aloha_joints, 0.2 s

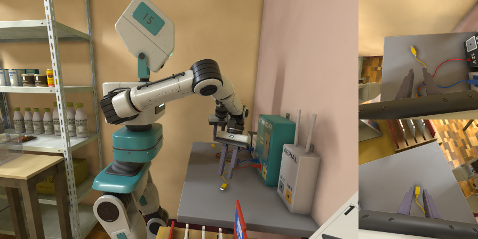R joints 111 9 -126 84 -62 84 1, 438 -132 60, -19 -33 -93, -86 51 0, 28. L joints 117 31 -125 105 100 -86 159, 440 248 86, -2 37 -93, 100 8 1, 28. Torso joints 366. Base. Camera 332 -804 416, -12 97 -20, 99 12 1
[2.034, 0.547, -2.178, 1.824, 1.739, -1.504, 2.776, 0.22, 1.940, 0.164, -2.204, 1.469, -1.084, 1.474, 0.024, 0.22, 0.366, 0.000, 0.000, 0.000]

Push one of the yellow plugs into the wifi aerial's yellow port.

[2.042, 0.617, -2.204, 1.822, 1.770, -1.536, 2.871, 0.22, 1.942, 0.168, -2.203, 1.474, -1.086, 1.472, 0.024, 0.22, 0.366, 0.000, 0.000, 0.000]
